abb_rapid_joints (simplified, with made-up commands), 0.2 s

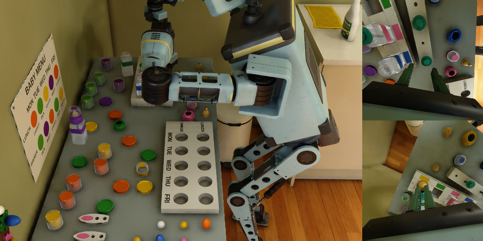R joints 124 43 -81 93 96 -103 1, 536 -241 170, -1 0 -100, -77 64 1, 9. L joints 121 20 -84 105 -85 97 -23, 442 35 125, -1 0 -100, -95 32 1, 45. Torso joints 394. Base. Camera 92 1408 1050, 15 -76 -63, -98 -20 0
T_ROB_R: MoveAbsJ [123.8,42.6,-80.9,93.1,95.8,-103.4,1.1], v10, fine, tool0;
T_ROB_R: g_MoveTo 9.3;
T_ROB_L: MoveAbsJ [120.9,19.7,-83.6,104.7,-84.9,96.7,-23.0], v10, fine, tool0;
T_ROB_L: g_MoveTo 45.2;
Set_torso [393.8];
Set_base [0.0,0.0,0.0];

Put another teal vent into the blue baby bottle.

T_ROB_R: MoveAbsJ [124.3,37.0,-80.9,84.7,93.9,-103.7,-1.9], v200, fine, tool0;
T_ROB_R: g_MoveTo 0.3;
T_ROB_L: MoveAbsJ [119.9,20.0,-84.1,107.4,-85.8,96.0,-23.8], v100, fine, tool0;
Set_base [0.0,0.1,0.0];
